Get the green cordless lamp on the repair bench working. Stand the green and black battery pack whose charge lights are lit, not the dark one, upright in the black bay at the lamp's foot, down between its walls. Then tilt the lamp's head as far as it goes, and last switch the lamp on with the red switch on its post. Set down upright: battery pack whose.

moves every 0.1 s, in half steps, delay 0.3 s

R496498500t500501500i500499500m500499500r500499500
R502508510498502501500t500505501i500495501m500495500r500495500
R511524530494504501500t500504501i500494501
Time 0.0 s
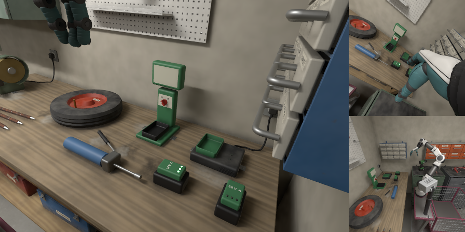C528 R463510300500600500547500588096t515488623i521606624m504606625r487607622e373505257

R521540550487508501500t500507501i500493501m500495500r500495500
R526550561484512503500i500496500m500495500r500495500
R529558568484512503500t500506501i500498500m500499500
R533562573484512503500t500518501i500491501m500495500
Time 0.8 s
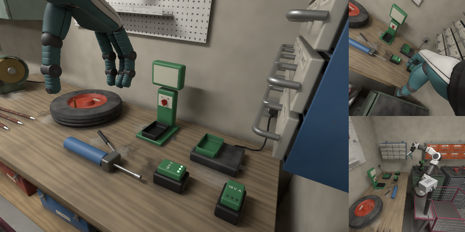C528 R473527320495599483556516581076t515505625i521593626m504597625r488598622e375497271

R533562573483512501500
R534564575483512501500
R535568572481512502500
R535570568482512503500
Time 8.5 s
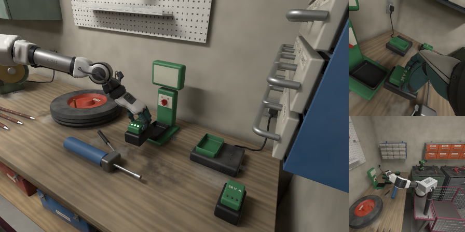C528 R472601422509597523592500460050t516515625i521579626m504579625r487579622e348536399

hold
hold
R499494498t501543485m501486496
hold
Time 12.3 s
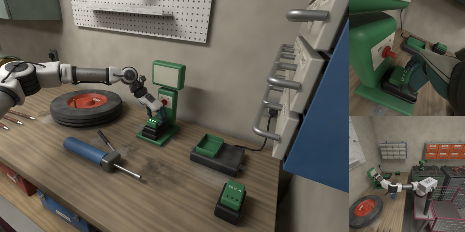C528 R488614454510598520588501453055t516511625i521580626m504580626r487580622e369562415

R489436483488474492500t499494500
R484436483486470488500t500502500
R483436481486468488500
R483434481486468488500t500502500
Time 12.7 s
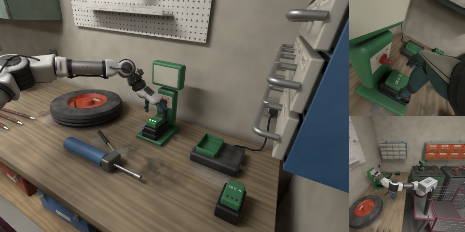C528 R486604452511598517592497461087t515495624i521596626m504596625r487596622e367556413

R486438482487468490500
R487436486485468491500
R491434489485468489500
R492434491486468488500e490452465
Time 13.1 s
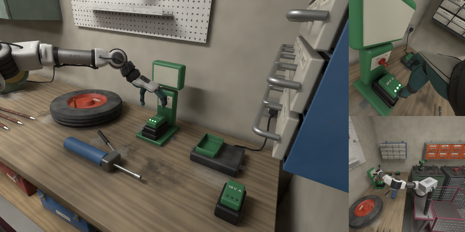C528 R483590448516598510598486485084t515498624i521596626m504596625r487596622e360544407

R491436493487468490500
R492434497487468490500
R496434500487468490500
R496434502486468488500
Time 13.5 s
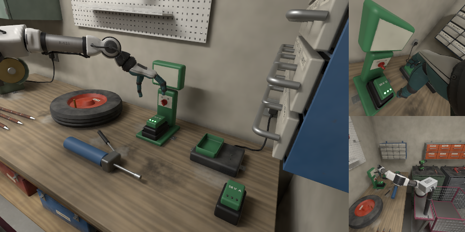C528 R482577446522598504597478511083t515498624i521596626m504596625r487596622e357532399

R497436503489468489500
R499438507489468489500
R501438508487468490500
R504446516487468490500
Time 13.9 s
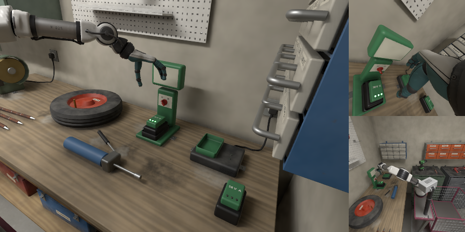C528 R481563446529596500589473537083t515498624i521596626m504596625r487596622e358520389

R509452520487468490500
R511458532487468490500
R518464542489468489500
R526474556489468489500e560504509
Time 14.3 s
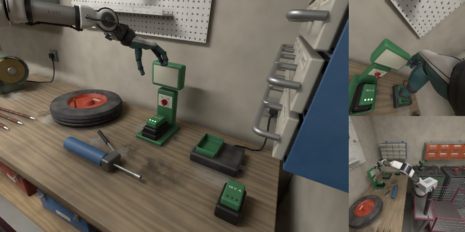C528 R483551449536593499575472560083t515498624i521596626m504596625r487596622e364511379

R531486563487468490500
R534498570486468488500
R532506565489470489500
R524530551492478492500
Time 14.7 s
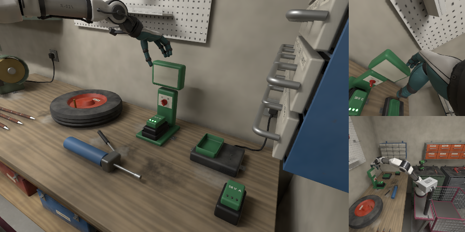C528 R488544460544590499555474579083t515498624i521596626m504596625r487596622e375508377

R516548532496486495500
R504550516
R500544504500498500500
R497532499500498500500
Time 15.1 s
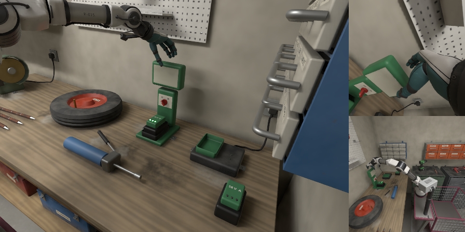C528 R495549473550587500537478590083t515498624i521596626m504596625r487596622e389513382

R497522499
R497508499
hold
hold
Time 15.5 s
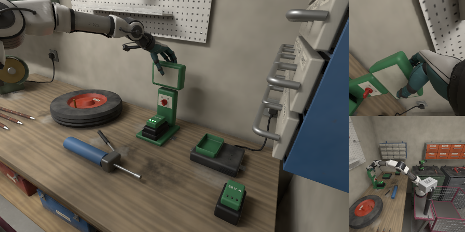C528 R496558474550586501535479591083t515498624i521596626m504596625r487596622e391515383

hold
hold
R495496498
hold
Ri500500499
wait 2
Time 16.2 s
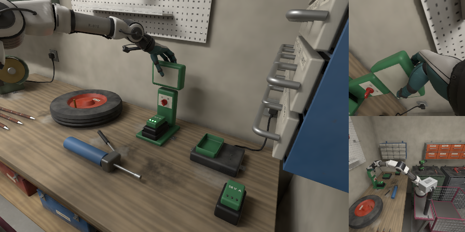C528 R495559474550586501535478591084t515498624i521596626m504596625r487596622e391515383

R492496491
R487496479502500499500i500500501
R484498472511502495500
R480502469521504489500i500495502
R479506466527504486500i500492502
R478512464529506486500i500491502
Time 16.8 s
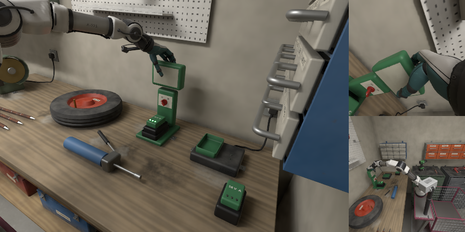C528 R494559473550586501535478591086t515498624i521600624m504596625r487596622e390513382

R476518460531506485500i500490502
R476520460531506485500i500490502
R477520462531506487500i500489502e544476440
R478524468531504487500i499490502
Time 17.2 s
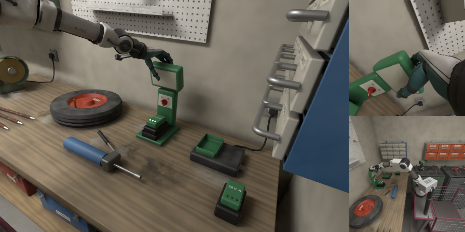C528 R491560467558580515536459584086t515498624i521601624m504596625r487596622e387504370

R479524472529502487500i499491502
R481524476528502490500
R485520480521502493500i499493501
R489516485515502494500
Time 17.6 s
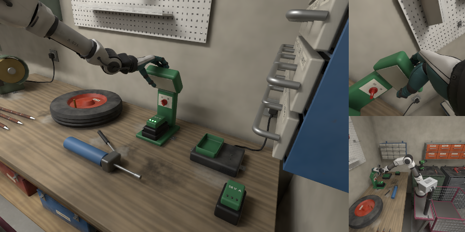C528 R487565460567569529534438570084t515498624i522596625m504596625r487596622e394499358

R492510491509500496500
hold
Ri499488502r500498500
Ri498487502m500497500r500497500
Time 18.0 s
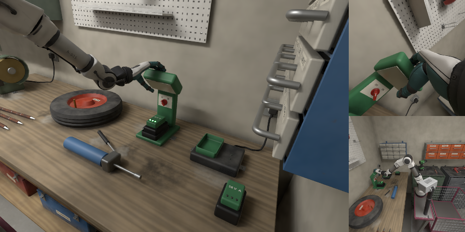C528 R485568458571560538532426559085t515498624i522599625m504597625r487598622e396499358

R494502492t500507500i499492502m500499500r500499500
R494484492t500513500i500496501m499500500r501500500
R493464490t500513500r500501500
R485448476t500512500i500498500
R478450459t500512500
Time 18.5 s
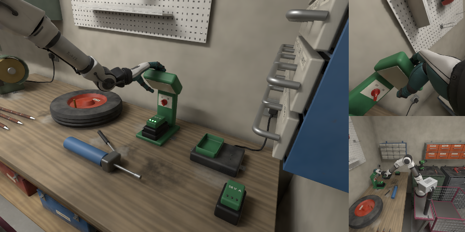C528 R485568458571559538532425558085t515499624i521600624m504598625r487598621e396499359

R473474442510500502500t500511500i500501500m501500500
R472504429520502507500t500510500
R477532431528502510500t500508500r500499500
R482550442531500513500t500504499i500492501m500496500r500498500
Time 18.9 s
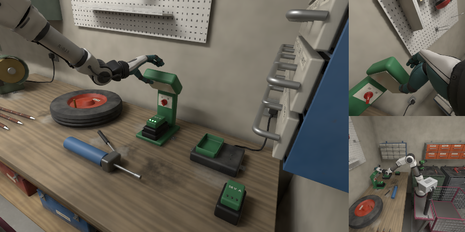C528 R482560452571559539531424557067t515515624i521596625m503598625r488599621e393495350

R491556463531500513500t500499500i500495500m500495500r500495500
R497550482531502513500t500499500i500489500m500488500r500488500
R500548496531502513500i500490499m500488500r500488500
R502546506531502513500i500489500m500488500r500488500
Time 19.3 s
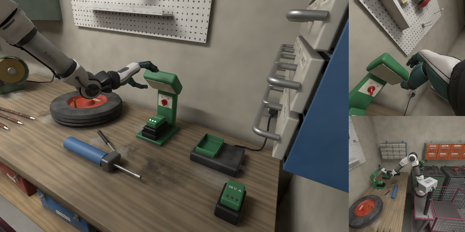C528 R478566439567555550537417542056t515525624i521595626m504597625r488598621e393494345

R507548510531502513500i500488500m500488500r500488500
R507550512531502513500i500488500m500488500r500488500
R505548513531500513500t500501500i500488500m500488500r500488500
R504550514533500512500i500495500m500495500r500490500
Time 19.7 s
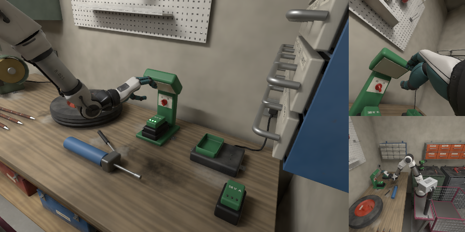C528 R478577438563548561546414521044t515524624i521582625m504584625r488585621e399499356

R506548515533502512500t500502500i500496500m500495500r500495500
R508544518531502513500t500506499i500496499m500498499r500497500
R511538526531502513500t502521494i499486497m500493498
R517532534531502513500t500505499i500496499m500498499
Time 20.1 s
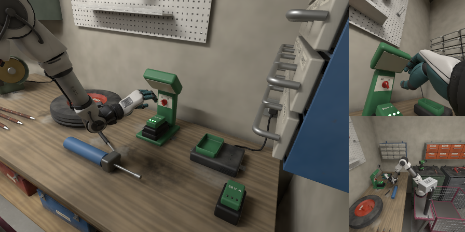C528 R479588441559538572555416499030t515525624i521569625m504570625r488571622e408509369

R525520548531500511500t501514496i500492498m500495499
R529510559531500511500t499488503i500508502m500502501
R529502559525502509500
R526498556518502507500t499488503i500507502
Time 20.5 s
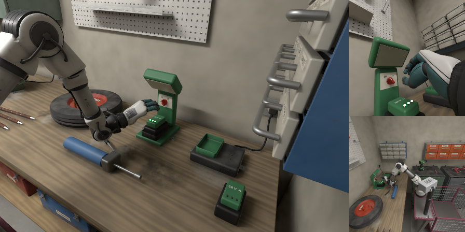C528 R483597447557525578562425479009t516538621i521559624m504565624r488568622e416520379

R520496542509500505500
R516496532
R510496524
R504496516
